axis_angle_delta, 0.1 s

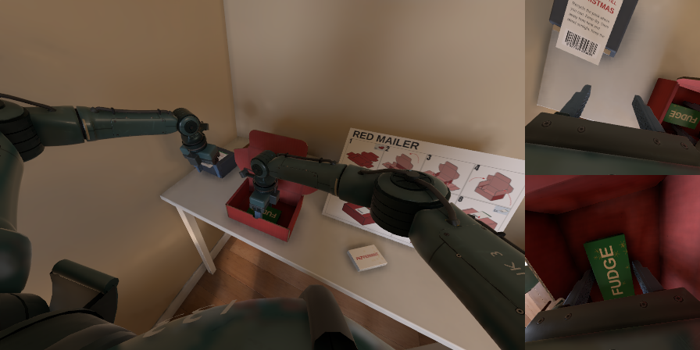R 475 119 17, 0 0 -100, 98 -17 0, 69. L 536 343 105, 21 -3 -98, -8 -100 1, 74. Base. Camera 111 23 508, 73 21 -65, 27 -96 0

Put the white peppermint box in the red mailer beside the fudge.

right position: 0.1 0.0 1.2
left position: 0.0 0.0 0.0
base: 0.0 0.0 0.0
